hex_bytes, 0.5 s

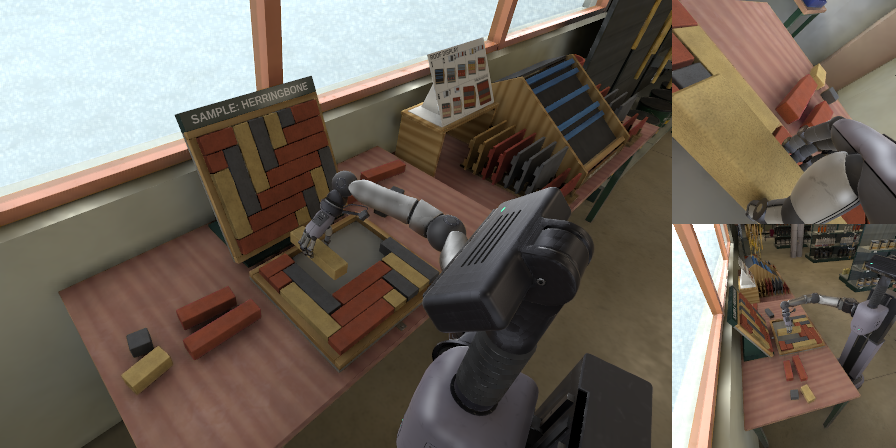R -5 801 794, 0 100 0, -74 0 -67, 43, tips 12 11 105, 17 66 105, 3 67 106, -10 67 102. Base. Camera 1720, 4 66 75, 100 -6 0

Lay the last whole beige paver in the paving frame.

8027D17FF800800800A79800800800800800800800800800800800800800800800
